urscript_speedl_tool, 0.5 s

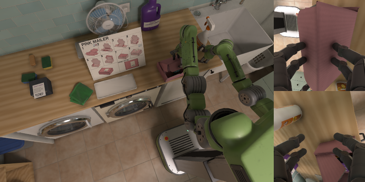R 490 1002 680, -15 90 40, -10 39 -92, 60, tips 18 -38 146, 18 38 147, -18 38 146, -18 -38 147. L 311 961 599, 4 99 -12, -38 12 92, 55, tips 19 34 146, 18 -37 147, -18 -36 147, -18 35 146. Base. Camera 2021, 2 93 36, 100 -2 0

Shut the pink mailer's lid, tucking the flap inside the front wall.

speedl(in_tool([-0.037, 0.004, 0.022, -0.49, -0.01, -0.45]), a=5) # right
rq_move(134) # right
set_thumb([0.000, 0.000, 0.000]) # right
set_index([0.000, 0.000, 0.000]) # right
set_middle([0.000, 0.000, 0.000]) # right
set_ring([0.000, 0.000, 0.000]) # right
speedl(in_tool([0.000, 0.000, 0.000, 0.00, 0.00, 0.00]), a=5) # left
rq_move(151) # left
set_thumb([0.000, -0.002, 0.000]) # left
set_index([0.000, 0.000, 0.000]) # left
set_middle([0.000, 0.000, 0.000]) # left
set_ring([0.000, 0.000, 0.000]) # left
set_base([0.000, 0.000, 0.000])
